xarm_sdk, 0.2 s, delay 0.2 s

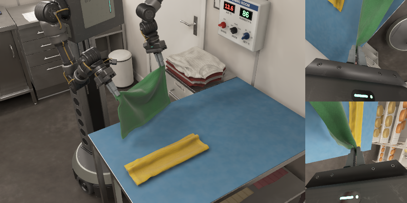R 510 -251 1113, 67 5 -74, 74 7 67, 5. L 483 97 1115, 37 2 -93, -93 -8 -37, 6. Base. Camera 1515 -1043 1959, -57 58 -58, 74 68 -4
right.set_servo_cartesian([509.5, -251.1, 1113.4, 138.1, 0.3, 94.8])
right.set_gripper_position(42)
left.set_servo_cartesian([482.7, 96.6, 1114.6, -158.5, -0.6, -85.2])
left.set_gripper_position(44)
base.move(0.0, 0.0, 0.0)

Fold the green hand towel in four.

right.set_servo_cartesian([503.8, -207.8, 1103.2, 139.0, -3.2, 91.9])
right.set_gripper_position(43)
left.set_servo_cartesian([502.2, 146.4, 1105.1, -157.2, -0.5, -89.3])
left.set_gripper_position(56)
base.move(0.1, 0.0, 0.0)
